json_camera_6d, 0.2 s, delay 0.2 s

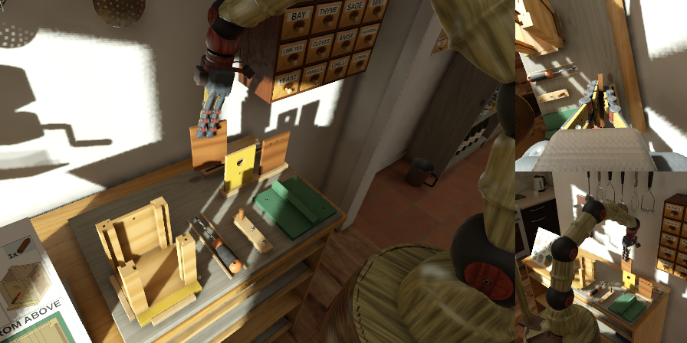R -137 -110 860, -27 77 58, -45 -63 63, 7. Base. Camera 739, 10 -73 -67
{"arm": {"position": [-0.137, -0.110, 0.860], "rotation": [-0.852, 0.084, -0.516, -0.446, -0.632, 0.634], "gripper": 0.007}, "base": [0.000, 0.000, 0.000]}

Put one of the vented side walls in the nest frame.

{"arm": {"position": [-0.186, -0.095, 0.767], "rotation": [-0.962, -0.134, -0.238, -0.089, -0.672, 0.736], "gripper": 0.000}, "base": [0.000, 0.000, -0.001]}
